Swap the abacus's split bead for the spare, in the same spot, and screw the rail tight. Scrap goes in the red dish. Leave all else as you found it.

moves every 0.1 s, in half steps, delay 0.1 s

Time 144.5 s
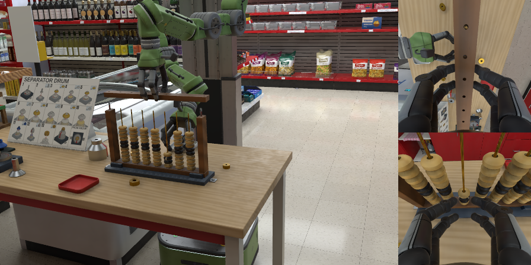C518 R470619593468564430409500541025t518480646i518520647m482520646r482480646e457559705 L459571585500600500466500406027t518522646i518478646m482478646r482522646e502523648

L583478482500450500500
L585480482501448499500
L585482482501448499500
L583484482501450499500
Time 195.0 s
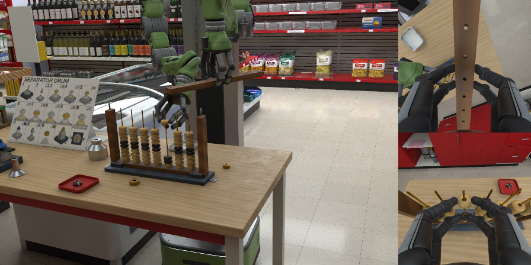C518 R467596586469564430409500541023t518480647i518520647m482510645r482487644e458560702 L508561575500600500559500419027t519522646i518478646m482478646r482522646e526523646

R502520510
R502530510
R500542506
R499556504
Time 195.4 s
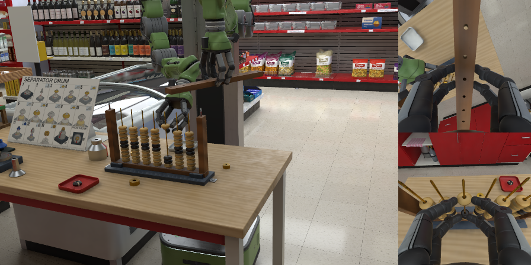C518 R468601587469564430409500541023t518480647i518520647m482510645r482487644e458561703 L508561575500600500559500419027t519522646i518478646m482478646r482522646e526523646

R499562501i500493498
R499564499m500499500r500501500
R497564500t500503499m500500501r500500501
R497562500
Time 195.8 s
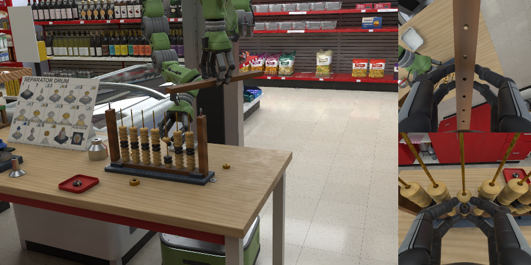C518 R468613588468564430409500541018t518483646i518517646m482510645r482487644e458562702 L508561576500600500559500419027t519522646i518478646m482478646r482522646e526523646

R499546499i500495499m500501500
R500530500i500497499
R499512499t500501500i500499500
R497504500t500499500i500501500
